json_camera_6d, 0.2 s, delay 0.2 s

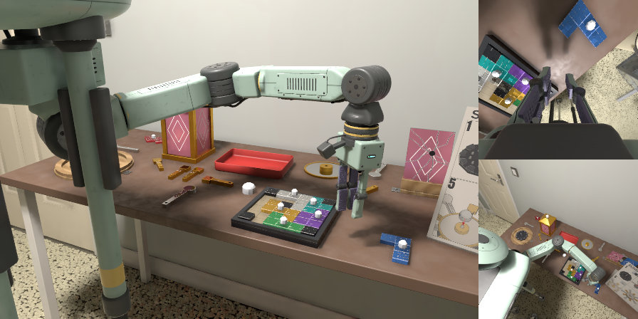R 231 94 799, -1 94 34, 29 33 -90, 27. Base. Camera 451, -1 -94 -34
{"arm": {"position": [0.231, 0.094, 0.799], "rotation": [0.958, -0.090, 0.272, 0.286, 0.325, -0.901], "gripper": 0.027}, "base": [0.000, 0.000, 0.000]}

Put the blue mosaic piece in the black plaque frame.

{"arm": {"position": [0.323, 0.121, 0.779], "rotation": [1.000, 0.002, -0.005, -0.005, 0.336, -0.942], "gripper": 0.027}, "base": [0.000, 0.000, 0.000]}
